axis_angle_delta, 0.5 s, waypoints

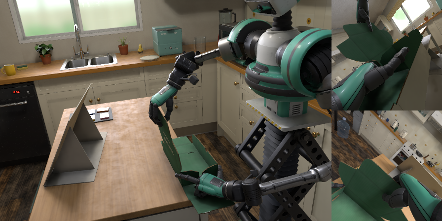R 449 -22 1067, 1 1 -100, 98 19 1, 1, tips 16 44 123, 21 62 124, 4 59 125, -14 58 121, -28 60 110. L 365 127 839, 33 -45 -83, -57 60 -56, 0, tips 112 -57 55, 20 -43 62, 5 -45 60, -20 -147 95, -24 -37 54. Base. Camera 602 919 1516, -16 -91 -39, -98 20 -8

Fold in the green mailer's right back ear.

right position: 1.3 -1.7 0.1; rotation: 0.01 0.03 -1.00 0.9; gripper: 4.9; thumb: -0.1 -3.4 0.0; index: 0.0 1.7 0.1; middle: 0.0 1.4 0.0; ring: 0.1 1.7 0.1; little: 0.1 1.5 0.0
left position: -0.3 -0.1 -1.0; rotation: -0.71 -0.70 0.07 0.3; thumb: -0.2 -0.9 -0.7; index: -0.1 0.2 0.1; middle: 0.1 0.1 0.2; ring: 0.5 0.4 0.6; little: 0.0 -0.1 0.1
base: 0.0 0.0 0.0
